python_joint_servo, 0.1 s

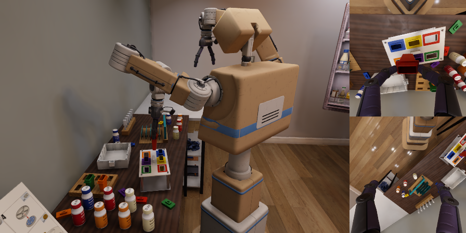R joints 159 -10 -146 67 -67 85 58, 380 -136 512, 2 0 -100, 0 100 0, 126, tips 0 -74 146, 0 74 147. L joints 124 38 -119 137 -72 9 143, 300 281 221, 8 9 -99, -75 66 0, 41, tips 0 28 146, 0 -29 146. Torso joints 609. Base. Camera -544 837 683, 73 -59 -35, -63 -78 -1
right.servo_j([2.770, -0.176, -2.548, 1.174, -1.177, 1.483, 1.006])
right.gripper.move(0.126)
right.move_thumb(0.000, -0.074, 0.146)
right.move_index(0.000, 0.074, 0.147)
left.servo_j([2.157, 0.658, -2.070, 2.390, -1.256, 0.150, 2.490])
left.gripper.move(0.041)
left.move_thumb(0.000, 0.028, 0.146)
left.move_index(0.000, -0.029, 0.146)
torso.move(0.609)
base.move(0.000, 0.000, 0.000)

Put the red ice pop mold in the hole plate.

right.servo_j([2.771, -0.177, -2.546, 1.174, -1.178, 1.483, 1.007])
left.servo_j([2.120, 0.534, -2.008, 2.452, -1.221, 0.141, 2.695])
left.gripper.move(0.026)
left.move_thumb(0.000, 0.015, 0.142)
left.move_index(0.000, -0.008, 0.140)
